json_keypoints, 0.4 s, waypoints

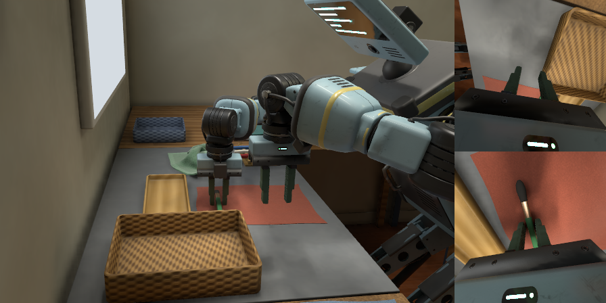R 596 1 15, 0 0 -100, -100 4 0, 21. L 510 245 131, -1 1 -100, 100 0 -1, 36. Base. Camera 720 987 472, -14 -94 -31, -99 14 2
{"right": {"points": [595.4, 0.6, 135.0, 616.6, 0.3, 15.1, 575.2, 1.9, 14.9]}, "left": {"points": [510.5, 244.0, 251.4, 537.7, 245.1, 131.3, 481.9, 244.9, 131.6]}, "base": [0.0, 0.0, 0.000]}

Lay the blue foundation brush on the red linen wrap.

{"right": {"points": [593.3, -3.4, 153.0, 621.6, -4.5, 33.1, 566.2, -1.4, 32.9]}}
